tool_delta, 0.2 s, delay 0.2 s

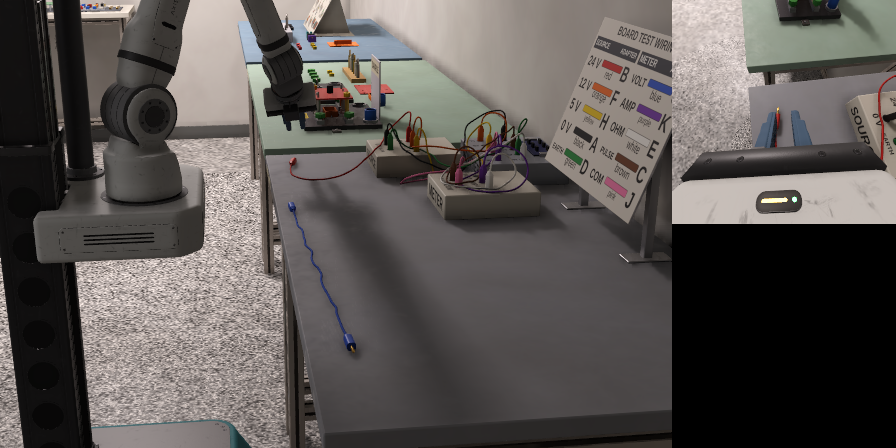R -95 486 2166, 8 72 69, 99 -13 2, 20. Base. Camera 590, 0 32 95, 100 1 0

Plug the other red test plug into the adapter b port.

R476488533497511520500 B500500500
